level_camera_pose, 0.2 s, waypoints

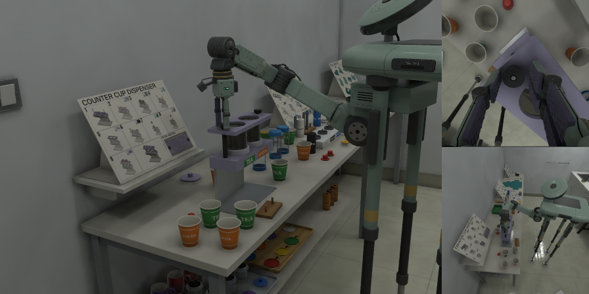R -4 357 1445, 0 100 1, -27 -1 96, 39. Base. Camera 682, -1 29 96, 100 4 0
R499589611500600501473499596039 B500500500

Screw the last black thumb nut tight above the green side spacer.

R499589611500600501473499596010
